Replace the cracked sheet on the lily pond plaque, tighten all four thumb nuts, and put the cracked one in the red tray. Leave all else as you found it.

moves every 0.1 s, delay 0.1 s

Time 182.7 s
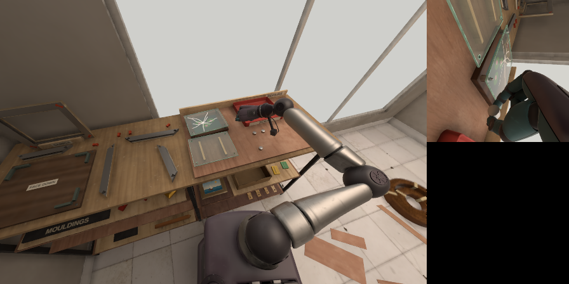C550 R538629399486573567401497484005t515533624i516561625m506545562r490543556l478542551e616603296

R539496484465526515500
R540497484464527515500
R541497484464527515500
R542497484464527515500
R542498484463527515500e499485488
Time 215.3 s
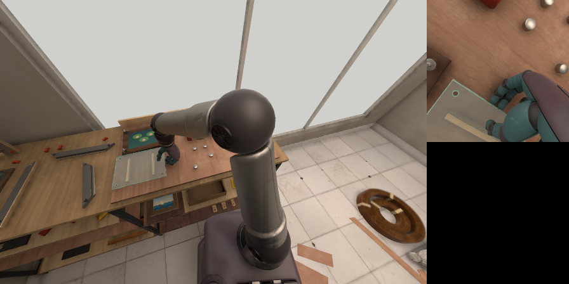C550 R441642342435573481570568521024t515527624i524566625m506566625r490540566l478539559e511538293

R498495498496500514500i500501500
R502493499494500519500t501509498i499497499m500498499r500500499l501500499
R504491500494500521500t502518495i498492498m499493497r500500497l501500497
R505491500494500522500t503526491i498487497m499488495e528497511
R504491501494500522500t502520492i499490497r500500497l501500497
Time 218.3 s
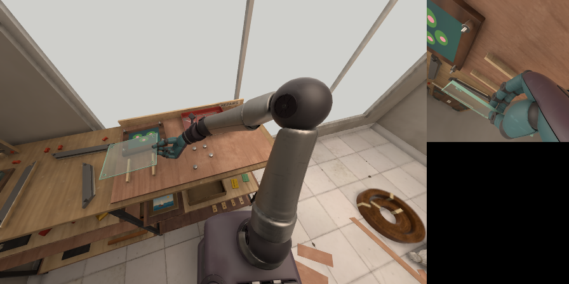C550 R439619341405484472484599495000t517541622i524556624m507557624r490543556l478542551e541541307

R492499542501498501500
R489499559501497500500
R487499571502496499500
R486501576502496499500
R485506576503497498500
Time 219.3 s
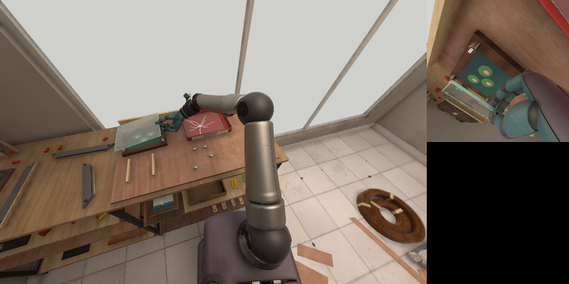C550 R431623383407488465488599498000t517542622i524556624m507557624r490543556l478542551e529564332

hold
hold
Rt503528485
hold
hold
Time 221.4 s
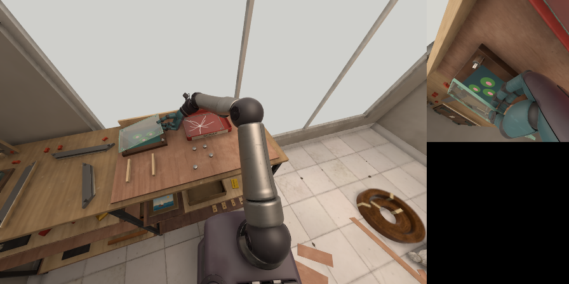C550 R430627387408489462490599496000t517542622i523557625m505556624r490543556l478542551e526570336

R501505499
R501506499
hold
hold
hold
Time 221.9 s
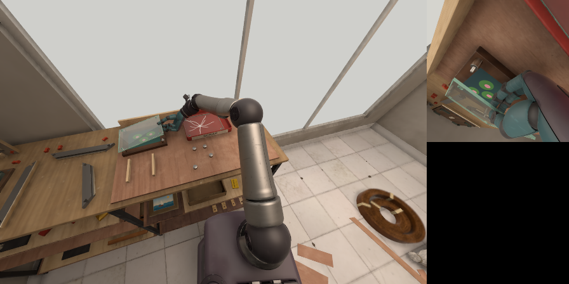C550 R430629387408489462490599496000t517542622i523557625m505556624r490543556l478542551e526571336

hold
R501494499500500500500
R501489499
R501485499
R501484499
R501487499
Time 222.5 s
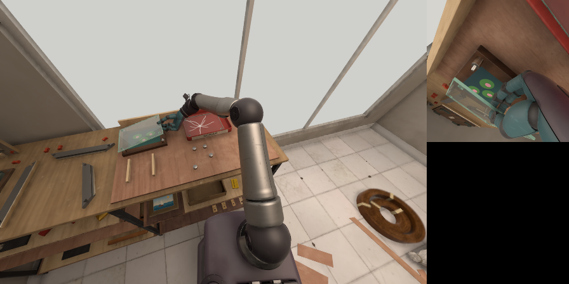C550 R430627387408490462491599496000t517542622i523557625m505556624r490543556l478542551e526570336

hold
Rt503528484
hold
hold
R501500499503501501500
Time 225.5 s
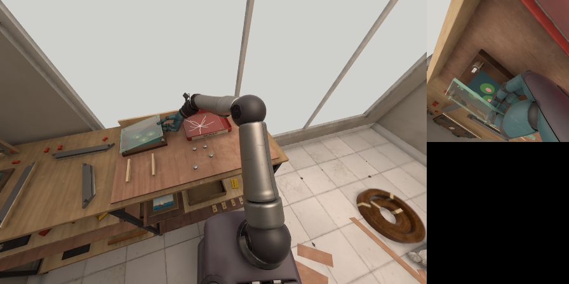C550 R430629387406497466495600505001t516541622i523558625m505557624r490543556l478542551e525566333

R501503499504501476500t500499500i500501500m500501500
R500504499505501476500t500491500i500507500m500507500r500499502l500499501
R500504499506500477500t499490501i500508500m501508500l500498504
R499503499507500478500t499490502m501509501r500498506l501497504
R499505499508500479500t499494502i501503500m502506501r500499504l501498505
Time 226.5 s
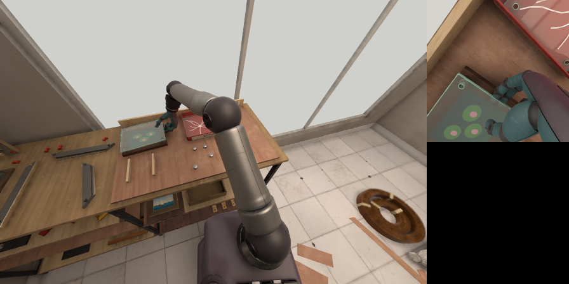C550 R430635388420552471549585518027t515528624i524570625m507570625r490541563l478539558e506561323

R499505499504500489500m499497499r500500502
R500504499
R501504499501500496500r500499501
R506502500
R510501502i500498500m500499500
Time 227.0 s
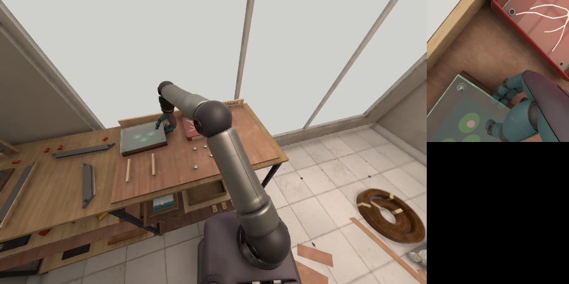C550 R429638388428564474560577522025t515527624i524568625m506566625r490541565l479539560e500563321

R514499503m501500500
R515496504i500499500
R515491504m500501500
R514488503
R511489502
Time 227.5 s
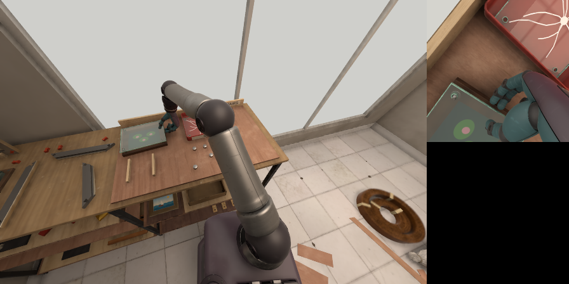C550 R433637389428564474561577522024t515527624i524566625m507566625r490540566l479539560e502562321

hold
hold
hold
hold
R506494498501497499500t500499500i500501500m500501500
R511488497501495498500t500497500i500503500m500504500
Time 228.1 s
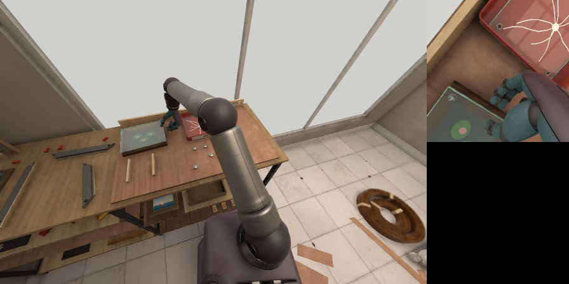C550 R436635390428564474561577521024t515527624i524566625m506566625r490540566l479539560e504560321

R521479496502490496500t500497500i500503500
R527473494502487495500t500496500i500503500
R528472494502487495500t500498500i500502500
R523476494502489496500
R516485496
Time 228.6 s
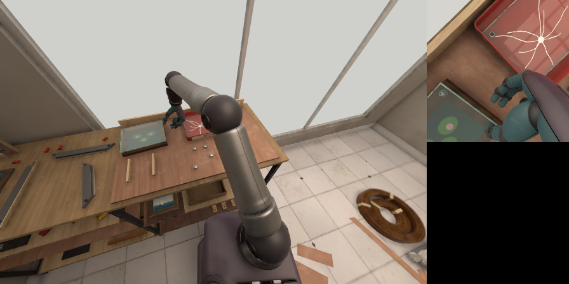C550 R443628388434568468561573530032t515523624i524570625m506570625r490540566l479539560e506557319

R509491498501496499500
hold
hold
hold
R501499499
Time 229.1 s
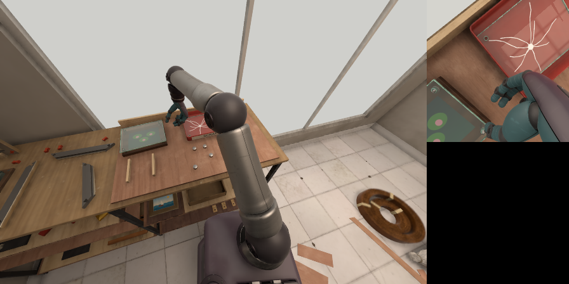C550 R447624388438570464560572535032t515523624i524571625m506570625r490540566l479539560e508555318

B500501500
B499506500
B496515500
B493526500
B491536500
B489545500
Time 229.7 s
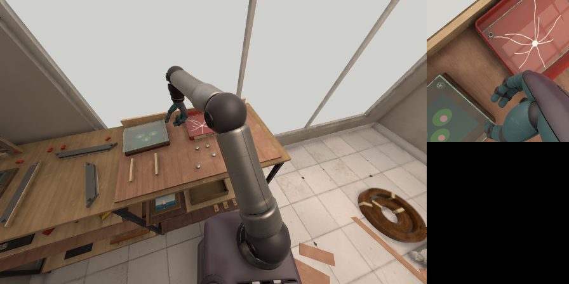C550 R446624387438570464560572535032t515523624i524571625m506570625r490540566l479539560e507555317

B487553500
B485559500
B484564500
B483567499
B483568499
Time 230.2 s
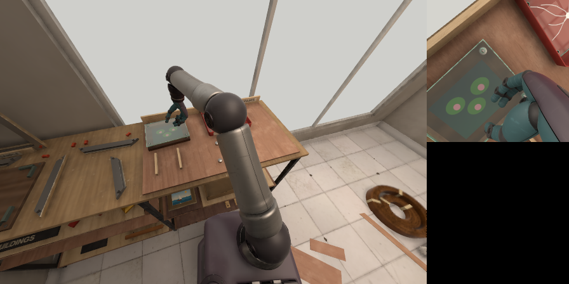C550 R447624387438570464560572535032t515523624i524571625m506570625r490540566l479539560e508555317

B483567500
B484564500
B485560500
B486554500
B488547500
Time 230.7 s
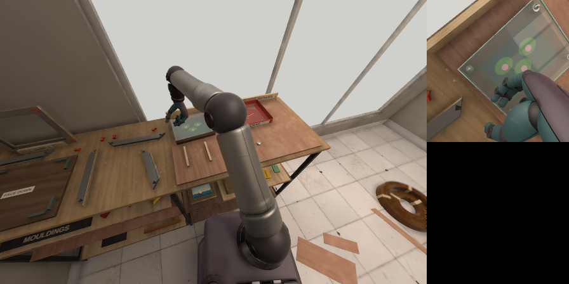C550 R447624388438570465560572535032t515523624i524571625m506570625r490540566l479539560e508555318

B490538500
B493529500
B495518500
hold
hold
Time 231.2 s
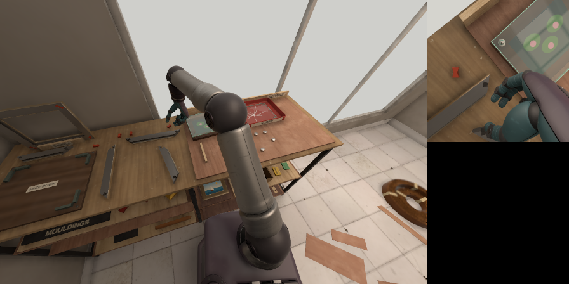C550 R447624388438570465561572535032t515523624i524571625m506570625r490540566l479539560e509555318

hold
hold
hold
hold
hold
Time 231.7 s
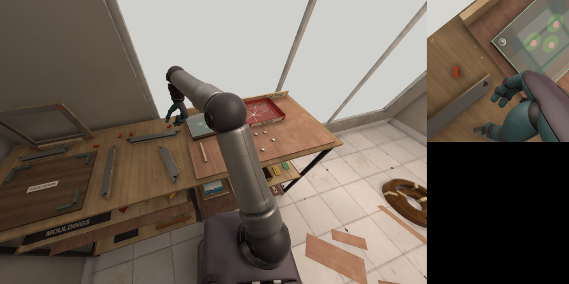C550 R447624388438570464560572535032t515523624i524571625m506570625r490540566l479539560e508555318

hold
R511499497501495498500
R522499495503488497500
R540499491505478494500
R555499488507469492500
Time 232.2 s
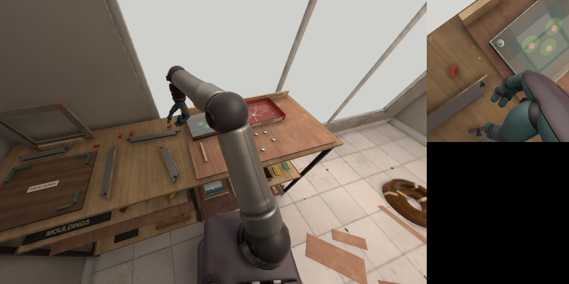C550 R450624387442572462559570540032t515523624i524571625m506570625r490540566l479539560e509554317

R565499485509463490500
R570499484511460490500
R572499482512459491500
R573499482513459493500
R573499481514459494500
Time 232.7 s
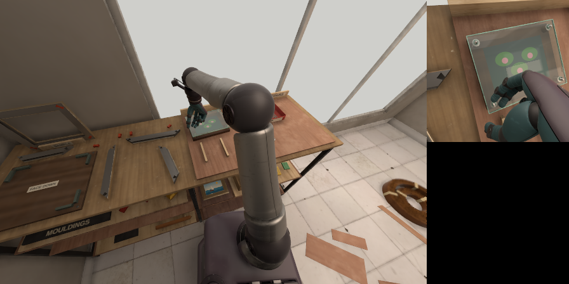C550 R476625381472582451539557573032t515523624i524571625m506570625r490540566l479539560e518545309

R573499481515459495500
R573499480515459497500
R574500479515459498500
R574500479515459500500
R575500479515459502500
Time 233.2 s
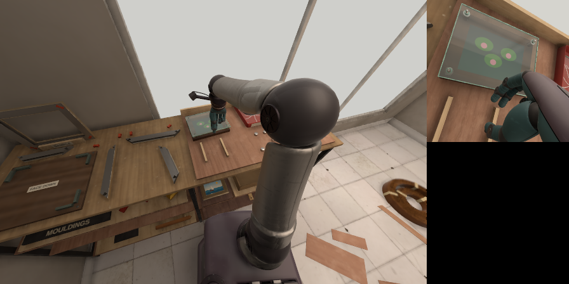C550 R504625375501592460496540592032t515523624i524571625m506570625r490540566l479539560e531535293

R574500480515459504500
R574500480514460505500
R573501481513460506500
R573500481513460507500
R574500481512460509500
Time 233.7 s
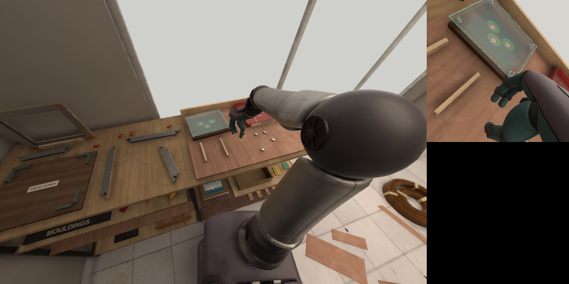C550 R532626368511598481447522582032t515523624i524571625m506570625r490540566l479539560e540531279

R576501481512460510500
R572511482510462511500
R566523484509465511500
R548533488506474508500
R528537493
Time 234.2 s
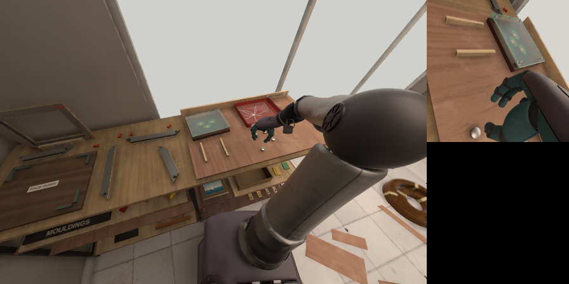C550 R559630362503600498412503548032t515523624i524571625m506570625r490540566l479539560e551533282

R512529496
R503518498
hold
R500503499500499500500
hold
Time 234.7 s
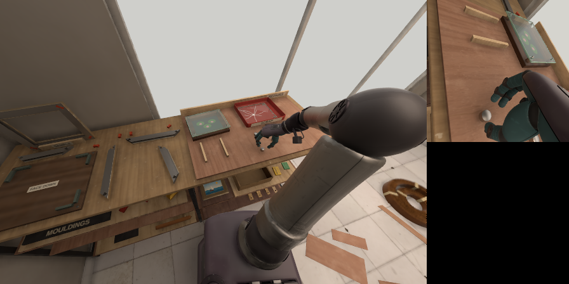C550 R563639361500600500408500540032t515523624i524571625m506570625r490540566l479539560e559536289

hold
R500504498
R501509498t500501500
R501515498t501508499i499496500m500497500r500500499l500500499
R501517498t500503500i500497500r500500501l500500499
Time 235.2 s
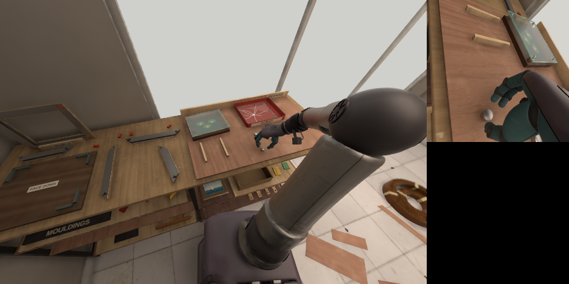C550 R564641361500600500408500539032t515524624i524570625m506570625r490540566l479539560e559537290

R501516499t501507498i499496499m500497499r500501500
R500512499t500502500i500496500m500497500r500500501l500500501
Rt500502501m500496501
R500503499i500497500
Rt499502500i500496500m500496500
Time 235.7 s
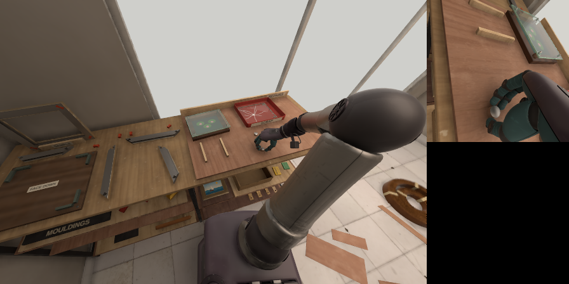C550 R564646361500600500408500539020t516530624i523564625m506565625r490540566l479539560e561538292

Rt500501500i501500500m500499500
Rt500510497i500496499m500495498r500500498l500500498
R500499499t502519494i499491497m500491496r500500497
R500494499t503527489i498487495m500487494l501500497
R500486499t503524490i498487495r500500497l501501497
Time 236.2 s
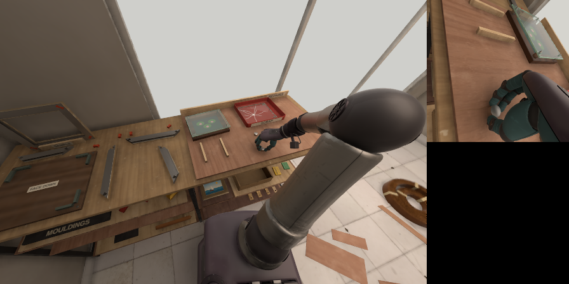C550 R564646361500600500408500539012t516535623i524562625m506561624r490540564l479539558e561538292

R500471499i497486495r500500497
R496459500500499500500t501516494i498490497m499492497r500500497l501500498
R480452504500495500500t501515495i498491497r500500497l500500498
R461453508500490500500l500500498
R441465513500484500500r500500497l500500498
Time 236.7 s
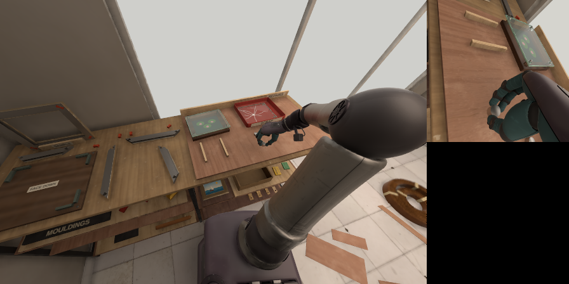C550 R561634361500600500407500537011t516535623i524562625m506560625r491540560l479540554e557536288

R428478516500481500500
R421490518500479500500t501517494m500493497r500501498l500501498
R418496519500478500500
R418498519500478500500
R417499518500478500500r499501499l500501499
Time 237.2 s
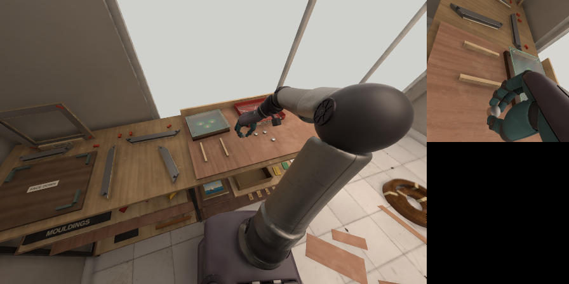C550 R534627368500600500401500512011t515534624i524561625m506560624r491540557l479541552e552535290

R417499518500478501500t501518494i498490497m499492497
R417499518501477501500t502521492i498489496m499491496r499501499
R417499518501478501500t501518494i499490497m499492497r500502499
R417499518501478500500t502520492i499488496m500491496
R417499518500478500500t502523490i498487495m500490495
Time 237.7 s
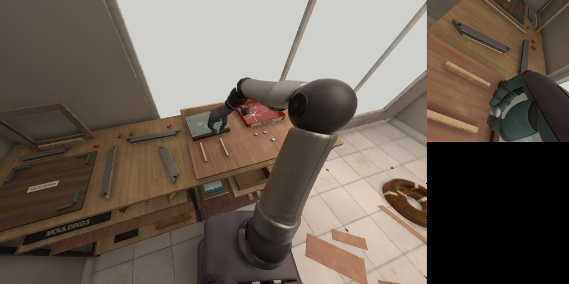C550 R502627376500600500402500483011t515535624i524562625m506560625r490542556l478542551e548540304

R420501518500478500500t502524490m500489495
R435506514500482501500
R454510510500488501500
R475510505501493501500
Rt503521492i498489496m499491496
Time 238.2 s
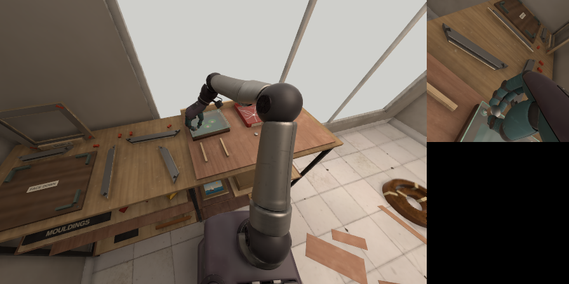C550 R477629382500600499409500459011t515535624i524561625m506560625r490543556l478542551e538551320

R496502500t502516494i498491497m500493497
Rm500493497
R500499499500500500500
hold
hold
R503502497
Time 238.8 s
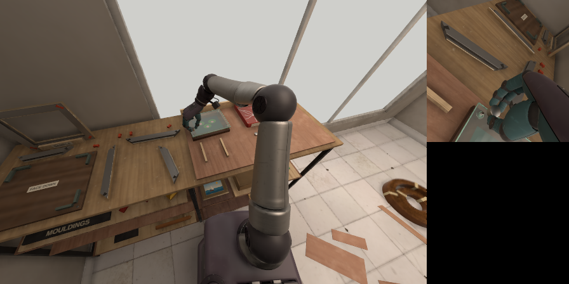C550 R474630382500600500409500458011t515534624i524561625m506560625r490543556l478542551e537553322

R504505496
R504508495
R504509495
R503509496
R502508498
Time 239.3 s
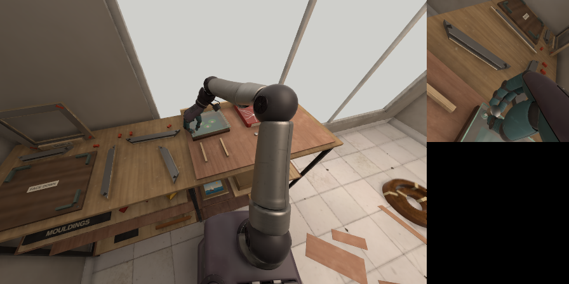C550 R475632381500600500409500458011t515534624i524561625m506560625r490543556l478542551e537552322

R501507498500496500500
R501505499500492500500
R501504499500485500500
R501503500500480500500
R501502500500476500500
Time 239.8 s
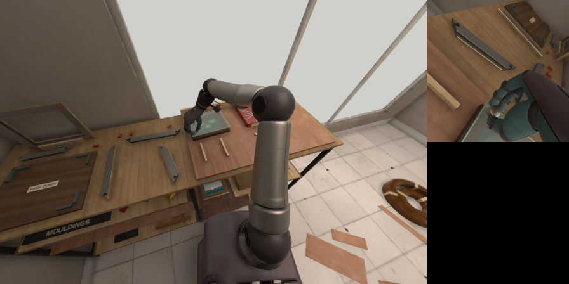C550 R476635381500600500414500449011t515534624i524562625m506560625r490543556l478542551e537554324

R501501500500476500500
R501500499500482500500
R501500499t500517494i498489497
R501500499t499520492i498487496m499492496
Rt499523491i498486495m499491496
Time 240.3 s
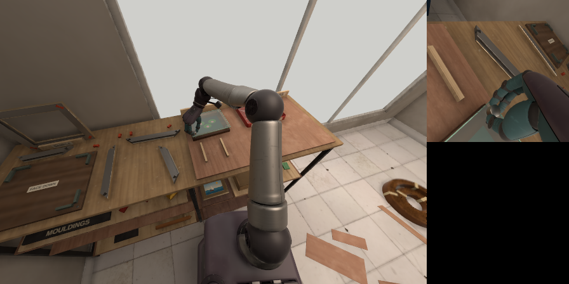C550 R476635381500600500428500430011t518535623i523562625m506560624r490543556l478542551e534560329

Rt499523490i498485494m500490495
Rm500491496
R501500499500501500500i498486495
R501500499500508500500
R501500499500518500500
R501500498500537500500e510474475
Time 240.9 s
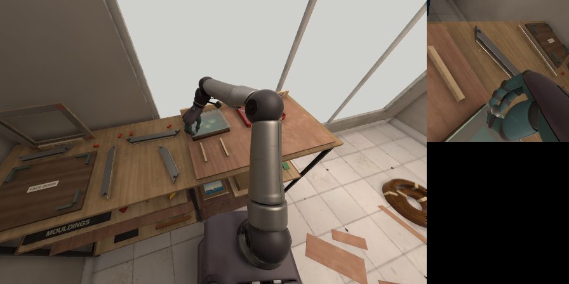C550 R475635381500600500426500432010t517535623i525561625m505559624r490543556l478542551e534560329

R501500498501554500500
R501500498501568500500
R501500498501574500500
R501500498500577500500
R502500498500576500500
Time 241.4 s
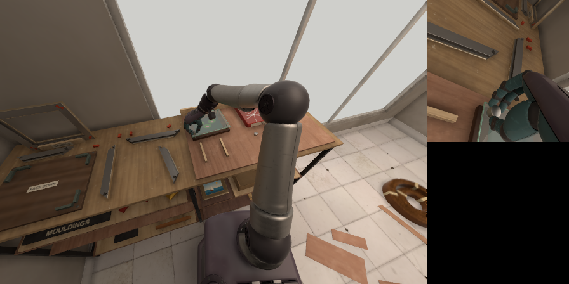C550 R475635381501600500400501500010t512535623i525560624m505559624r490543556l478542551e537547316

R502500498501569500500
R501499498501560500500t507523491i497489496
R501499499501553500500
R501499499501549500500
R500499499501546500500
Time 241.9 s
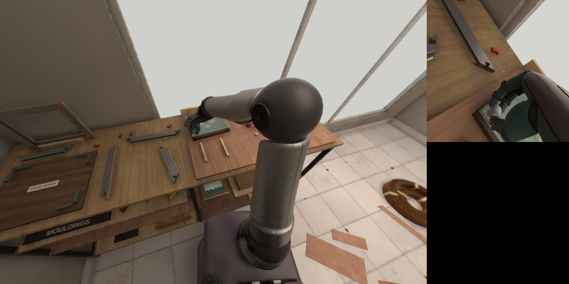C550 R476636380501600498434502575009t512536623i524560625m505559624r490543556l478542551e529536296

R500499499502544500500e451500468
R500499499502544500500t507522491i497487495e450504471
R500500499501546500500
R500499499501549499500
R499499499501552499500
